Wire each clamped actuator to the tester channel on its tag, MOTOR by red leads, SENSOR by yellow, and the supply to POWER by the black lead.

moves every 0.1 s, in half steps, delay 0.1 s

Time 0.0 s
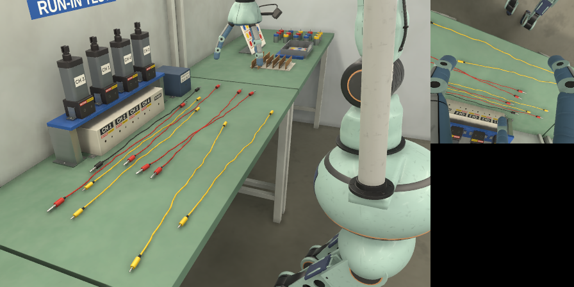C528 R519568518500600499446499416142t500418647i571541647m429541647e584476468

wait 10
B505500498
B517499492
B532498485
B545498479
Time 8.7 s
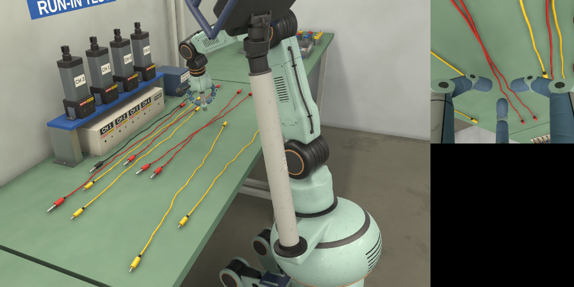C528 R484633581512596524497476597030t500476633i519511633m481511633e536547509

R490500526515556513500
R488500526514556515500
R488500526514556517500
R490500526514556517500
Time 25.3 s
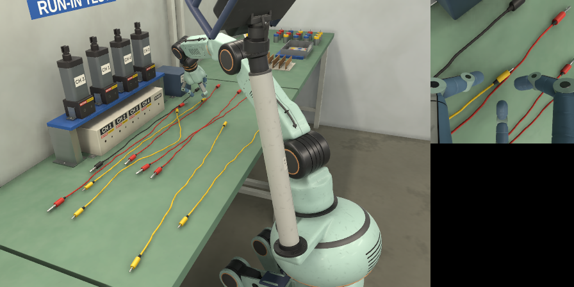C528 R479642637521590537598479495040t500465637i521512633m479512633e515575543

Rt500508497
Rt500506499m502499500
Rt500505500
Rt500504500
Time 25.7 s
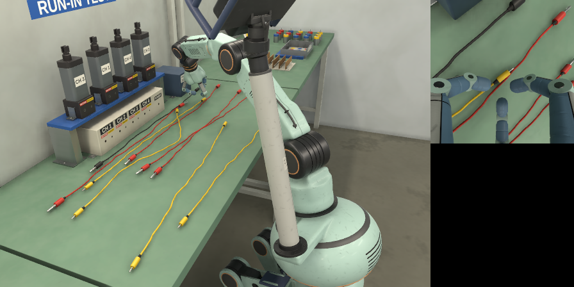C528 R479642637521590537598479495028t500475632i518510632m482510632e515575543

Rt500503499i498499499m502499499
Rt500501500i500500501m501500500
Rt500503499i496498498m505498498
Rt500502501i500500501m500500501
R501514502
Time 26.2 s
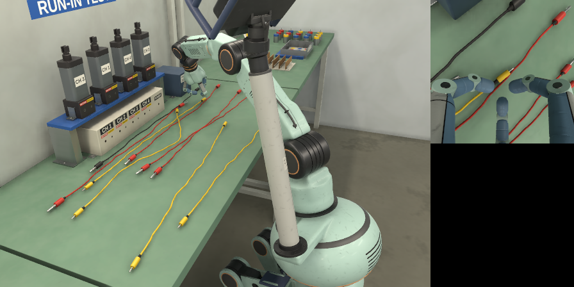C528 R479642637521590537598479495021t500480632i516509631m485509631e515575543

R505534506500502500500
R504540507
R505536506
R503528503
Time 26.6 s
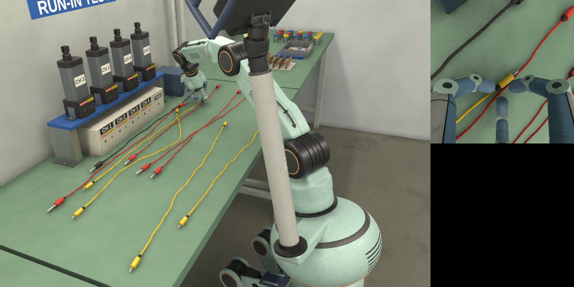C528 R480650638522590537598479494023t500480633i517510633m484510633e515577545

R501522502t500502500i498499500m502499500
R499516502t500505500i496498500m504497500
R499512502498500499500
R500512500t500504500i496497500m502497502
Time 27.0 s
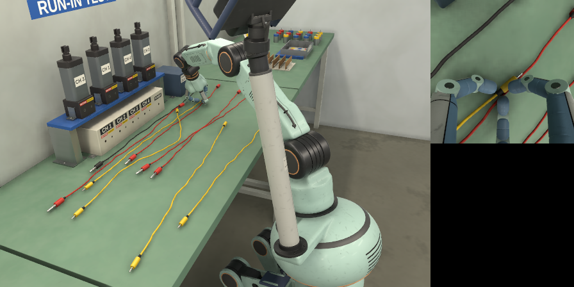C528 R480652638522591536598479494016t500484633i515509632m488508631e515578545

Rt500504500i496498500m502497501
Rt500504500m502498502
Rt500504500i496498501m503498501
Rt500504500m503498501
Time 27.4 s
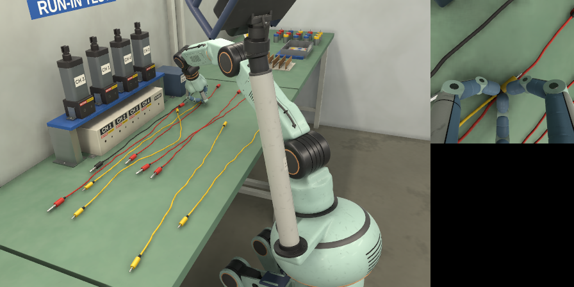C528 R480652638522591536598479494009t500489633i513507631m491506632e515578545

Rt500505500m499500501
Rt500502499i499499500m501498499
Rt500504497i496498499m505496497
hold
Ri496498499
R499504502
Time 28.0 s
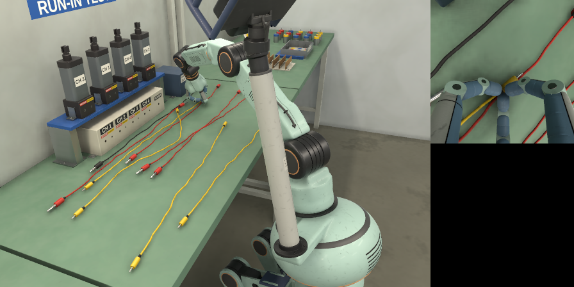C528 R480652638522591536598479494006t500490633i511506630m492507632e515578545

R499496502
R501482502
R501470502i500500501m503496497
R500460500t500503498
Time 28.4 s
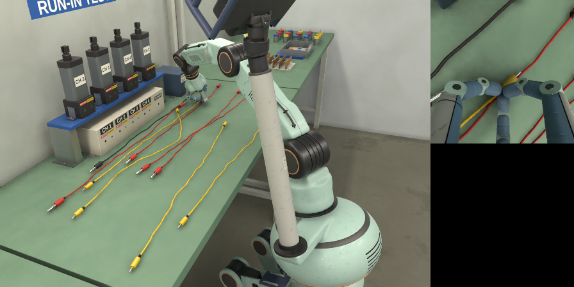C528 R480650639522591536598479494004t500490633i508505629m493507633e515577545

R500456500
R500468500
R500484500
R500498500
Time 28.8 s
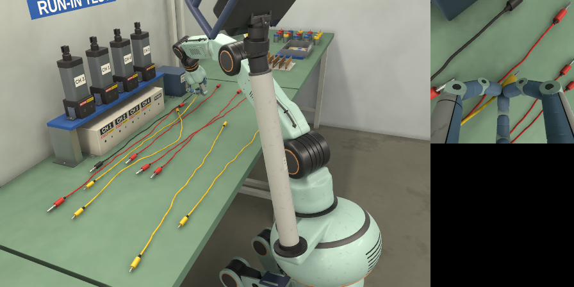C528 R480642639522591536598479494004t500490633i508505630m492506633e515576545

hold
hold
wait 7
R499474498
R491452487500496500500t500505497i497498499m506494495
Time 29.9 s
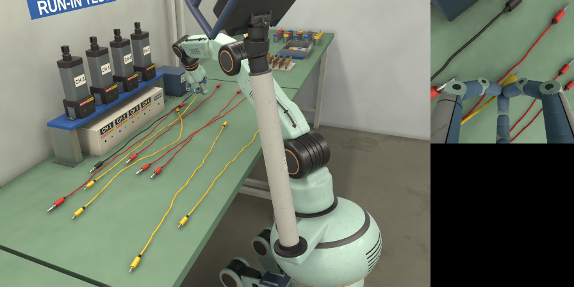C528 R480640638522591536598479494004t500490633i508505630m492506633e516576544

R471462451500478500500t500509494i493496496m510492491
R450484418501458498500t500510493i492495494m513491489
R439494398501448498500t500511492i492495494m514490488
R437500391500446500500t500512491i491495493m515489486
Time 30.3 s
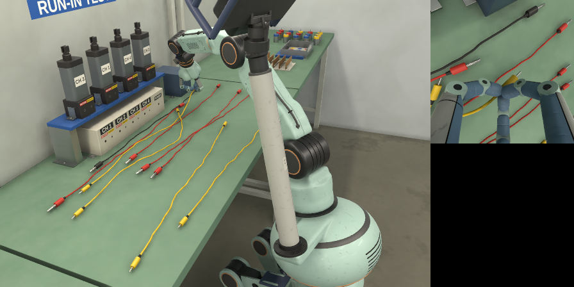C528 R470635623512590541595478520001t500492633i506504629m493507633e518564532

R441502390500448500500t500513490i489494491m517488484
R443502391500448500500t500513490i488493491m517487483
R444502387500446500500t500513490
R450502389501448502500
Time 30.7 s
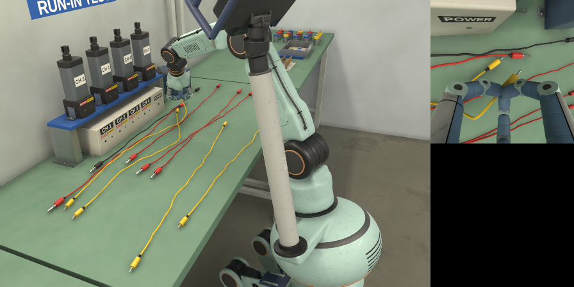C528 R456635599495590544580477556000t500492633i506503629m494507633e524554518

R452502387501450502500m517487483
R453500386501450502500t500514490
R455502386501448502500
R458502383503448503500m517486483
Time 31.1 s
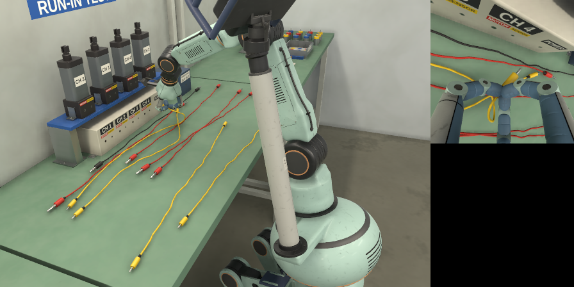C528 R446635574477588541553476582000t500493633i506503629m495508634e531548508

R464502385503448505500i487493490
R463504387503450505500
R457516408503456505500t500514489m517486482
R448528436503466503500
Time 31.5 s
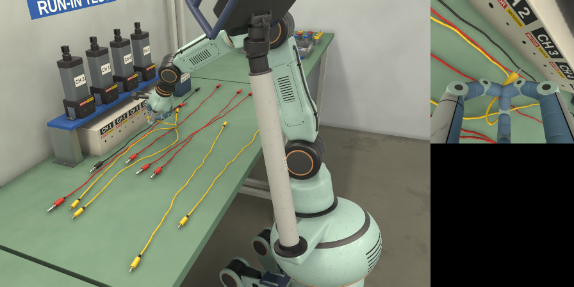C528 R437637550460586532521474594000t500493633i506503629m495507634e536546504

R451536475501482502500
R460532502499494502500t500513490i489494491m515487484
R479520508t500512492i490495493m514488486
R493508504t500510492i491495494m513488487
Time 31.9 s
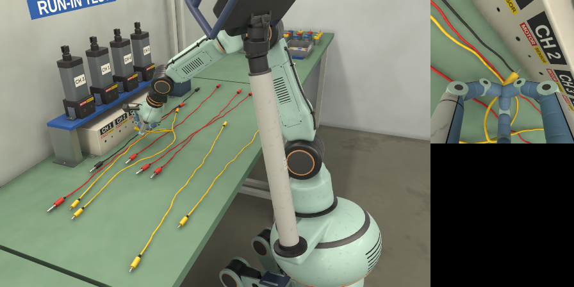C528 R428643547457585530513473596000t500493633i506503629m495508634e529548506

hold
Rt500511492
hold
hold
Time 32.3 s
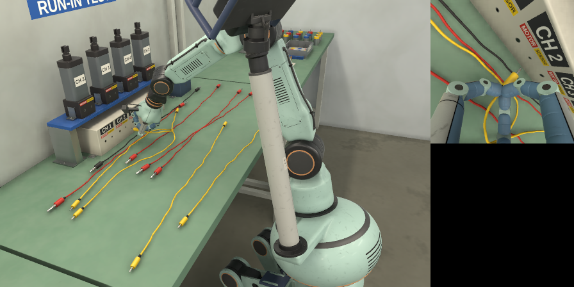C528 R428643547457585530513473596000t500493633i507503630m495507634e529549506

Rm513488487
hold
R495498503499500498500
R485498508497498495500
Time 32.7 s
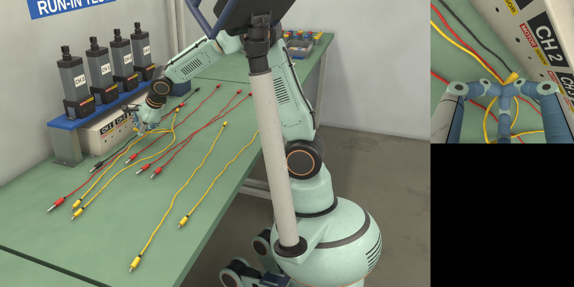C528 R428643547457586529513474596000t500493633i507503630m495507634e528549506

R479498513497496495500
R480498511497498495500
R483498507499498496500
R486500506
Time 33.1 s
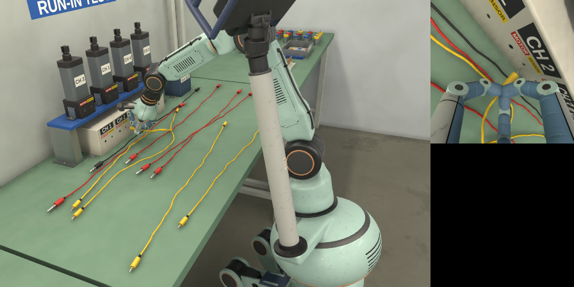C528 R424643549460588527510475596000t500493633i507503630m495507634e524551508

R490500505500500500500
hold
hold
hold
hold
